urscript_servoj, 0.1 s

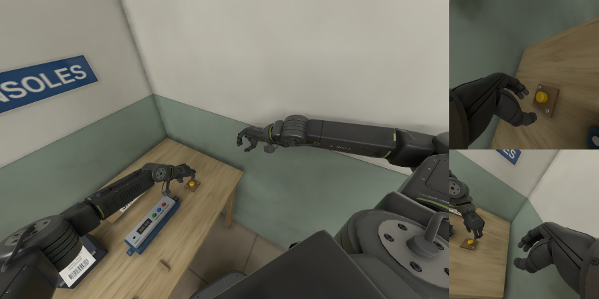R joints 81 89 -90 130 -121 32 -138, 468 -273 1077, 22 24 -95, 92 26 28, 20, tips 12 23 104, 20 56 106, 5 56 105, -9 34 56, -18 33 50. L joints 63 15 -91 65 87 -32 -48, 576 -44 857, 27 -3 -96, -9 99 -5, 37, tips 13 -15 105, 20 -64 106, 5 -64 105, -8 -34 55, -18 -33 50. Torso joints 800. Base. Head -25 45. Camera 127 -36 1472, 64 -30 -71, -42 -91 0
servoj([1.4147, 1.5567, -1.5760, 2.2652, -2.1087, 0.5634, -2.4074]) # right
rq_move(191) # right
set_thumb([0.012, 0.023, 0.104]) # right
set_index([0.020, 0.056, 0.106]) # right
set_middle([0.005, 0.056, 0.105]) # right
set_ring([-0.009, 0.034, 0.056]) # right
set_little([-0.018, 0.033, 0.050]) # right
servoj([1.1066, 0.2658, -1.5816, 1.1305, 1.5128, -0.5548, -0.8458]) # left
rq_move(139) # left
set_thumb([0.013, -0.015, 0.105]) # left
set_index([0.020, -0.064, 0.106]) # left
set_middle([0.005, -0.064, 0.105]) # left
set_ring([-0.008, -0.034, 0.055]) # left
set_little([-0.018, -0.033, 0.050]) # left
set_torso([0.800])
set_base([0.000, 0.000, 0.0000])
set_head([-0.4355, 0.7868])

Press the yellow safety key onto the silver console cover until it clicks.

rq_move(193) # right
set_middle([0.005, 0.055, 0.105]) # right
servoj([1.0889, 0.2459, -1.5932, 1.1186, 1.4891, -0.5339, -0.8276]) # left
rq_move(138) # left
set_middle([0.004, -0.064, 0.105]) # left
set_ring([-0.008, -0.034, 0.056]) # left
set_base([0.000, 0.000, 0.0001])
set_head([-0.4332, 0.7861])
